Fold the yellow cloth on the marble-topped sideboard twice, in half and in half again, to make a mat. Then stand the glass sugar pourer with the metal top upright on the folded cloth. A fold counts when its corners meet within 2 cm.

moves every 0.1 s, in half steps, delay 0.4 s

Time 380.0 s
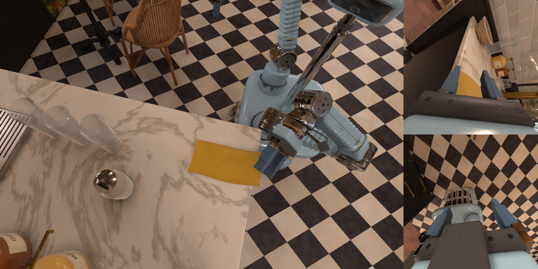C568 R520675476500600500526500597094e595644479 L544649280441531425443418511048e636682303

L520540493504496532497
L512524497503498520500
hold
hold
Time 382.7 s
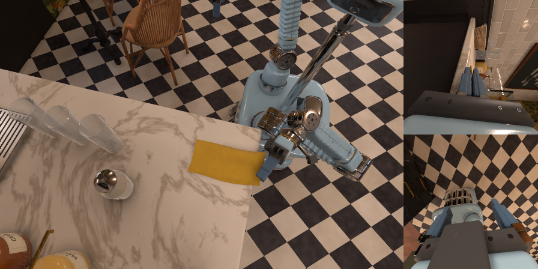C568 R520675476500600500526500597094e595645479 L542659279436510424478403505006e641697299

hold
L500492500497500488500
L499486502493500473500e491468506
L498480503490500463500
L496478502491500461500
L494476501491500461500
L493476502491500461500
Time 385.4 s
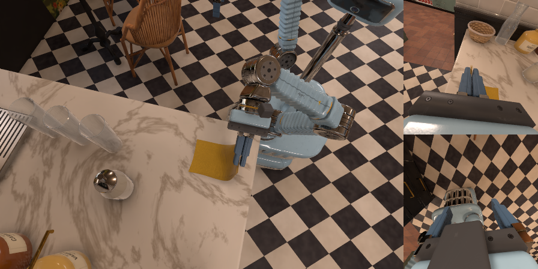C568 R520675476500600500526500597094e595644479 L521633283482547414403504522006e598648322

L447516511491500469500
L450522511493500473500
L454530509495500479500
L456538510496500482500
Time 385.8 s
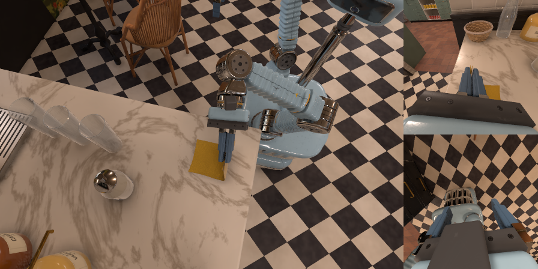C568 R520675476500600500526500597094e595644479 L511633286495545411407530521006e584645325

L461542509
L464542509
L471540506
L474542506
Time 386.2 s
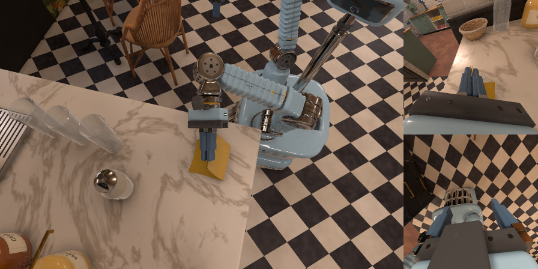C568 R520675476500600500526500597094e595644479 L503639287501542409412544519006e576644327

L479544505
L485540504
L493526502
hold
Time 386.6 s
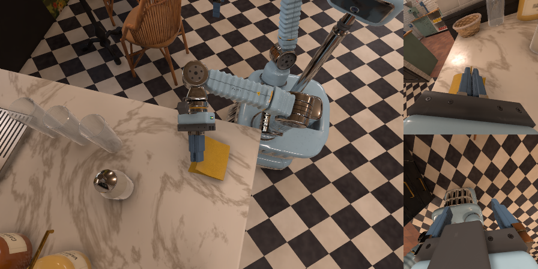C568 R520675476500600500526500597094e595644479 L495648289502541409414547519006e570645328

hold
hold
hold
hold
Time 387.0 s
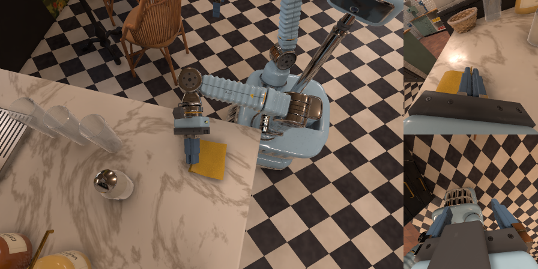C568 R520675476500600500526500597094e595644479 L493654289502541409414547519006e569645328

L499500502
L497504500500500500514
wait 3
L502494504500500503508
L499480519502498514500
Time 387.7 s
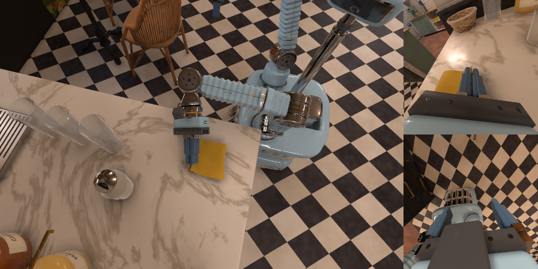C568 R520675476500600500526500597094e595644479 L492655289502541409414547519015e569645328

L495464534506498526509
L490456535508502533500
L482460524506508532508
L474466508506516526500
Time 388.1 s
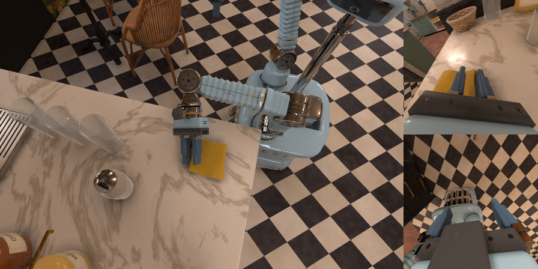C568 R520675476500600500526500597094e595644479 L492655290502541409413546519028e569645328

L465472497504522522508
L461474486503528517500
L454476481502534514508
L450478476502540511500
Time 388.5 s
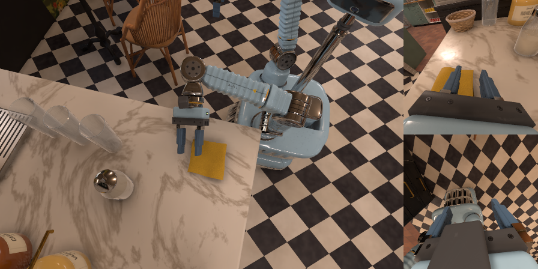C568 R520675476500600500526500597094e595644479 L490649295493545411407529522045e569645329

L448480472500540510508
L447484471497540510500
L447486474499540512509
L449490478499540512500
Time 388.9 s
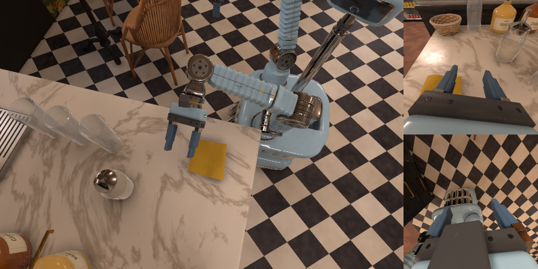C568 R520675476500600500526500597094e595644479 L482644293473545415409517538061e572644328

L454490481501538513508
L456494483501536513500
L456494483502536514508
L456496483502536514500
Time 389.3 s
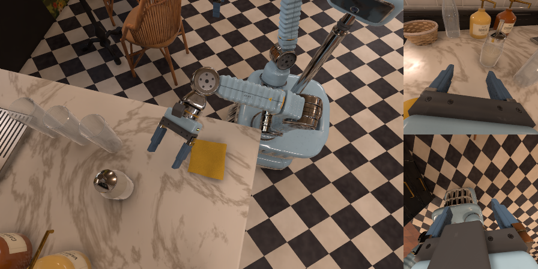C568 R520675476500600500526500597094e595644479 L471641288446542427423510563078e578645326

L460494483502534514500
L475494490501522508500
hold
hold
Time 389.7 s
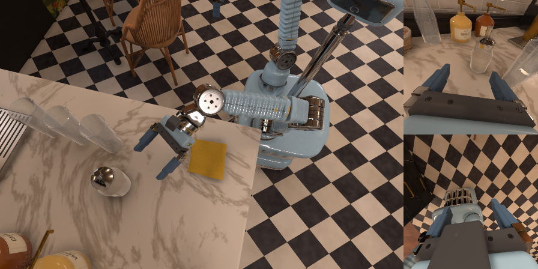C568 R520675476500600500526500597094e595644479 L461640285427538443440503580094e580645324

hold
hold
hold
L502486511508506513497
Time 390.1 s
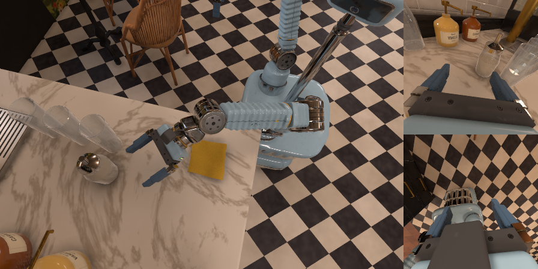C568 R520675476500600500526500597094e595644479 L457640283419534453450500587094e579645323

L504474522516512526493
L504464528522516534500
L504462528522518534496
L503462527522518534500
L503462527521518535496
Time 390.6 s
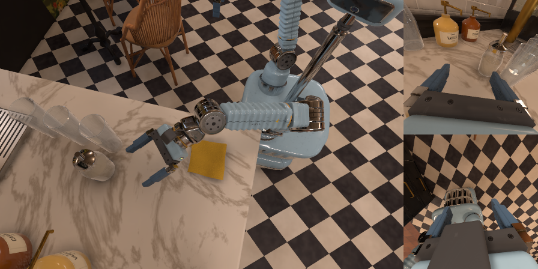C568 R520675476500600500526500597094e595644479 L457639284416532456452495588087e582646323

L501460526520518537500
L501460526519518536494
L501456526517518537500
L501456523517518537495
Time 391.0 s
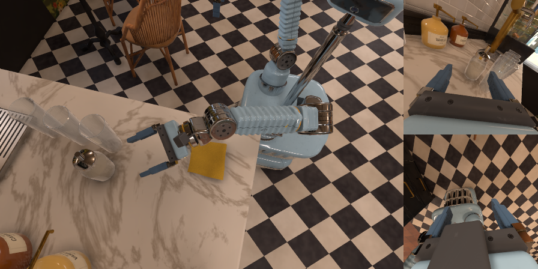C568 R520675476500600500526500597094e595644479 L457632289406517470466472590079e588647321

L500458520514518535500
L499458519511518533495
L497460518508516530500
L495464514506512526495
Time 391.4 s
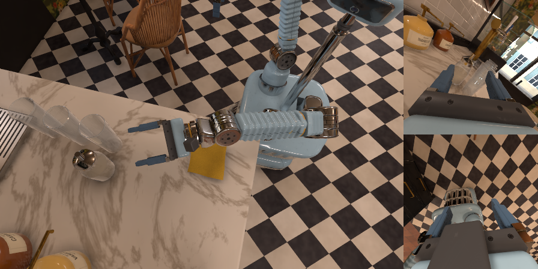C568 R520675476500600500526500597094e595644479 L457625294402497482485455588068e591648318

L495468511504510522500
L496472509500510520495
L494478508498510516500
L492482507496508512495
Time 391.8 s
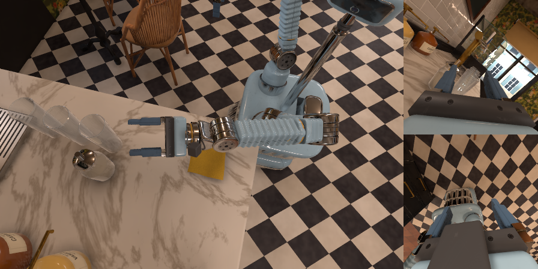C568 R520675476500600500526500597094e595644479 L456618297403477492505447585058e590650314

L490488507494506508500
L486492505491504506496
L480494497485502504500
L471496489480498500496
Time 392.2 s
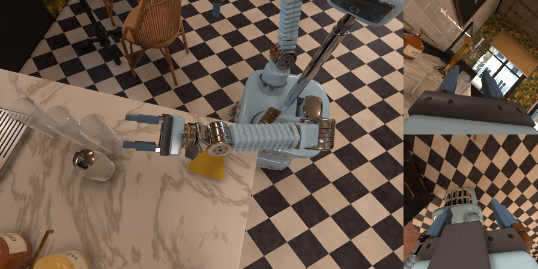C568 R520675476500600500526500597094e595644479 L455614299406466498517448584048e587652311

L462498477472492497500
L455500470468488494496
L455500467464486491500
L459498468465486490500
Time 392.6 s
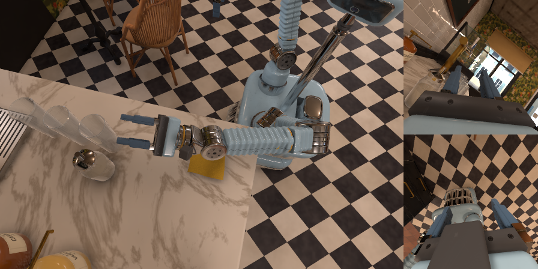C568 R520675476500600500526500597094e595644479 L452613299407463502521454586044e583652310

L465494470467486491500
L466494472467486491500
L470500480476488492500
L482504484488492496497
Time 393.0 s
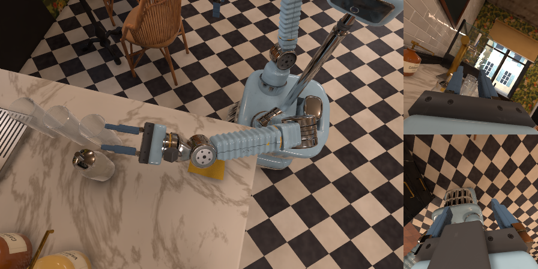C568 R520675476500600500526500597094e595644479 L443613294406467504514471595036e573650315

L496498495497498500497
L503496500500500500500
hold
hold
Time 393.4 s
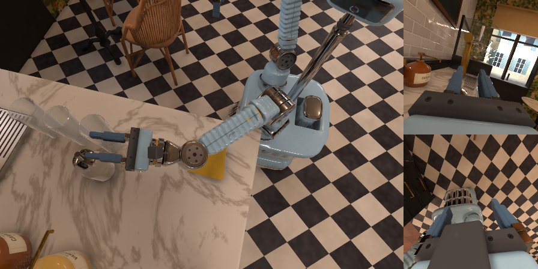C568 R520675476500600500526500597094e595644479 L435614288403474502504492600036e554647334

hold
hold
hold
hold
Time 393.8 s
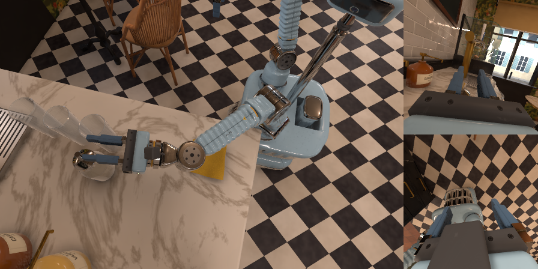C568 R520675476500600500526500597094e595644479 L435614288403474502504493600033e554647334

L504494501
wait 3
L498508499493488492500
L492520497486476482497
L482528497483470475500
L478528496483472475500
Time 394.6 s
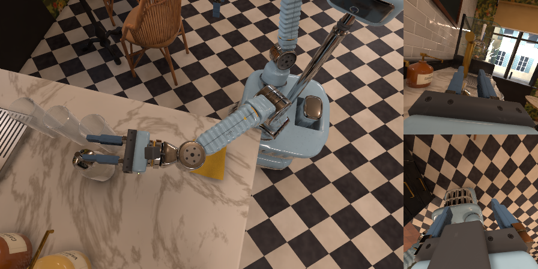C568 R520675476500600500526500597094e595644479 L435614288403474502504493600033e554647334

L470530498488480479500
L467530498493486482500
L462528497499494487500
L464520499500498493500
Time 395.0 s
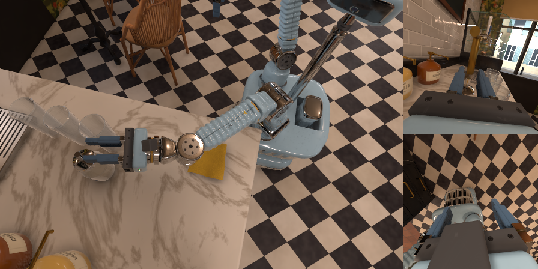C568 R520675476500600500526500597094e595644479 L433618287402485490489501599030e553646339

L474512498
L486504502
L497498500500500500500
hold
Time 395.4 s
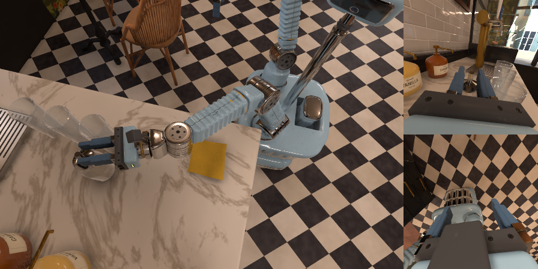C568 R520675476500600500526500597094e595644479 L426624287402495483482507598030e544649344

hold
hold
L503496502500500500470
hold
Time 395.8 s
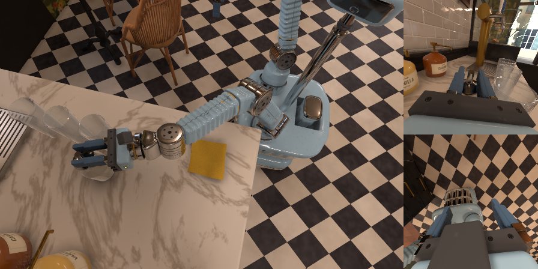C568 R520675476500600500526500597094e595644479 L423626286402496482482507598030e541651344

hold
hold
hold
hold
L503492502
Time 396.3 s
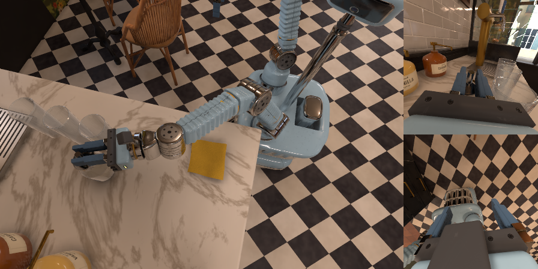C568 R520675476500600500526500597094e595644479 L423626287402496482482507598013e542651344

L506484502500502500500
L510478500
L518474496500504500500
L526476494499508502500
L536476491499510502500
L544478490500512503500
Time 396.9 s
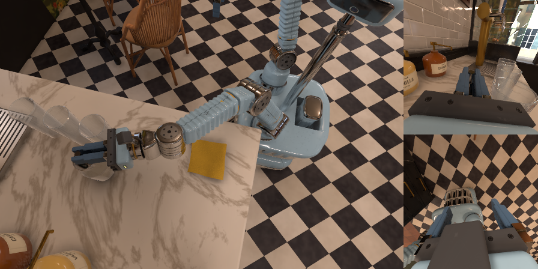C568 R520675476500600500526500597094e595644479 L423625287401497483483507598013e541651343

L550482489499514502500
L543488492499514502500
L525492496
hold
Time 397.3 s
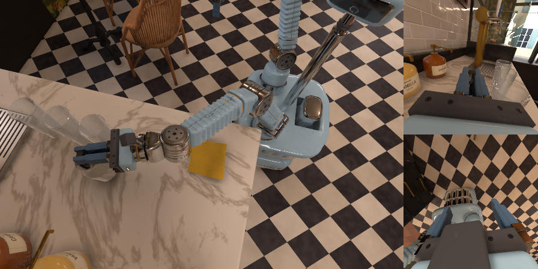C568 R520675476500600500526500597094e595644479 L428621285401497488488507599013e545649340

hold
hold
L534490495502508501500
L561486488502518501500
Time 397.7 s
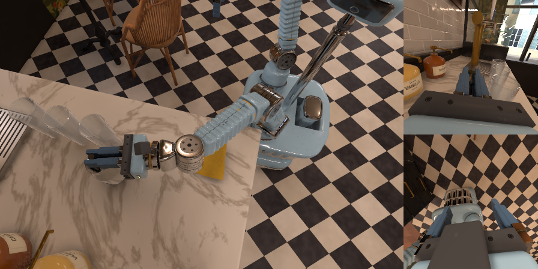C568 R520675476500600500526500597094e595644479 L434620284400496495495507600013e549648337

L583484484500526500500
L582484493497530500500
L584484507499536502500
L591482517499542502500
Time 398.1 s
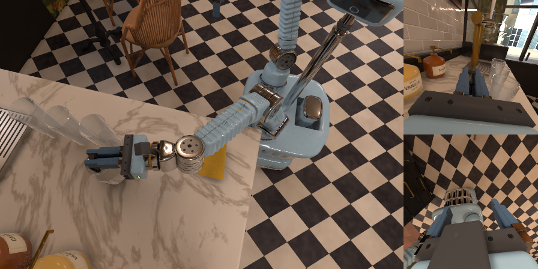C568 R520675476500600500526500597094e595644479 L437620283400496498498507600013e553647334

L597482526499544502500
L600482533499542502500
L600484536499536502500
L597490533499528502500
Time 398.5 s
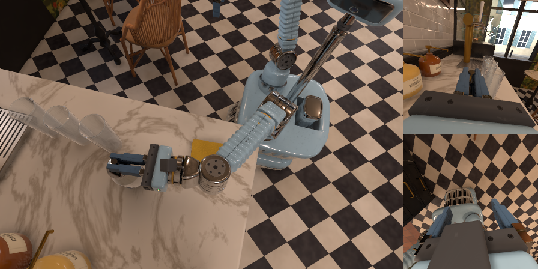C568 R520675476500600500526500597094e595644479 L452618282402497519518507598013e560648326

L589494528500516503500
L583494526
L583494528
L590496533498502499500
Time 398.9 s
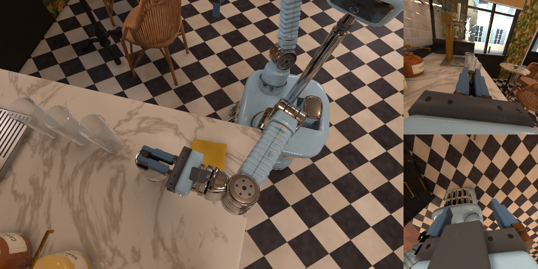C568 R520675476500600500526500597094e595644479 L470616287409497542542507590013e572648319

L591498534
L584498534
L568502529
L549506521
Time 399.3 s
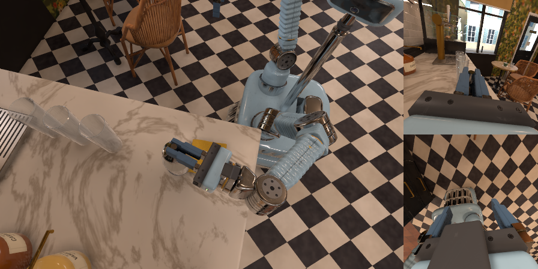C568 R520675476500600500526500597094e595644479 L483616291411496546546507589013e589650314

L531514512
L520526507
L511528505
L506520502
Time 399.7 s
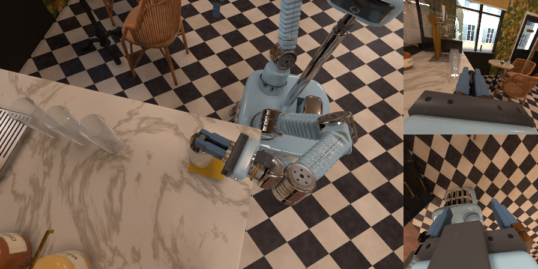C568 R520675476500600500526500597094e595644479 L500617297412497547546507588013e608653316

L502510501e510508493
L503506500
hold
hold
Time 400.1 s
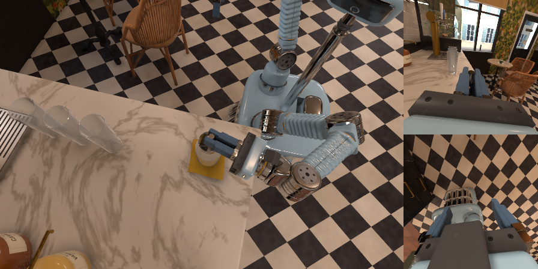C568 R520675476500600500526500597094e595644479 L503623298412497547547507588013e613655316

L502498501
hold
hold
L502498501500500500531
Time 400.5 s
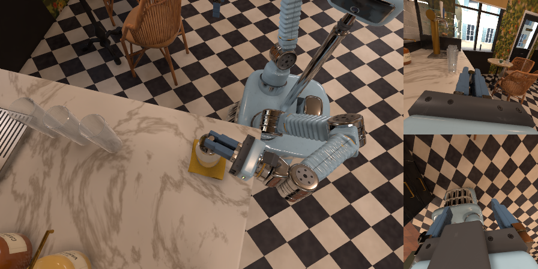C568 R520675476500600500526500597094e595644479 L503624298412496547547507588013e614656315

hold
hold
hold
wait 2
L506496499500500500512
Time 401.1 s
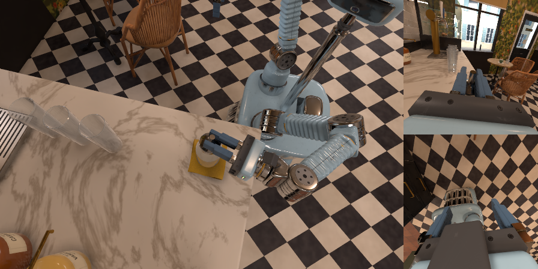C568 R520675476500600500526500597094e595644479 L503625298412496547547507588036e614656315

L521490491
L543484482500500500525
L563478471
L573474464499500502523
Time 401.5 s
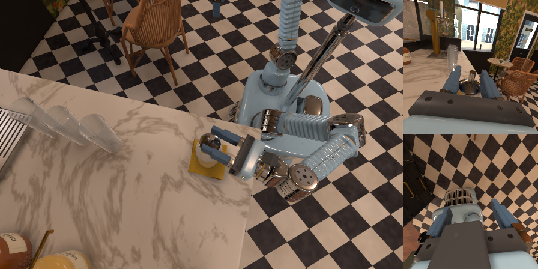C568 R520675476500600500526500597094e595644479 L503625298412497547547507588044e614656315

L586472456
L590472454
L565480468
L529488487
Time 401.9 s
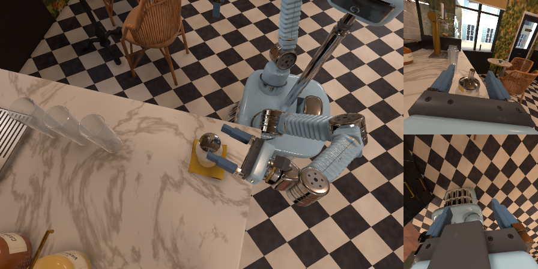C568 R520675476500600500526500597094e595644479 L511622294412497547547507588079e617657316

L504496501
hold
hold
hold
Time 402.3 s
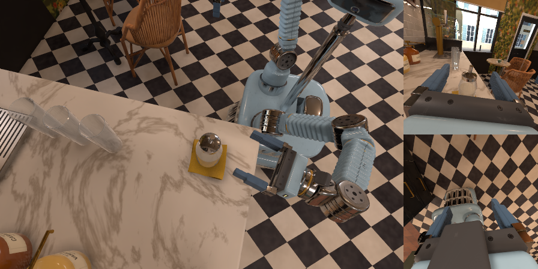C568 R520675476500600500526500597094e595644479 L525618287412496547547508588094e619658315

hold
hold
L499496502
hold
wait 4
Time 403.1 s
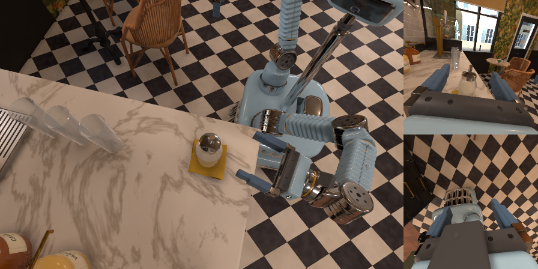C568 R520675476500600500526500597094e595644479 L525618287412496547547508588094e619658315

hold
hold
hold
hold
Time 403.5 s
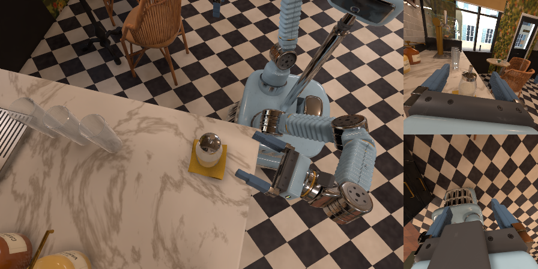C568 R520675476500600500526500597094e595644479 L525618287412496547547508588094e619658315

hold
hold
hold
hold
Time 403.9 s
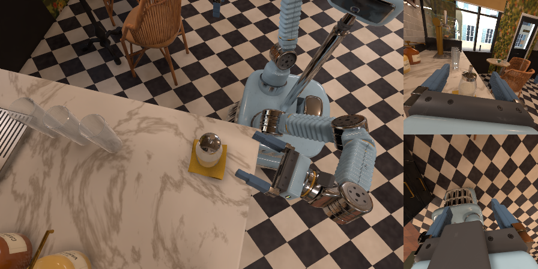C568 R520675476500600500526500597094e595644479 L525618287412496547547508588094e619658315

done
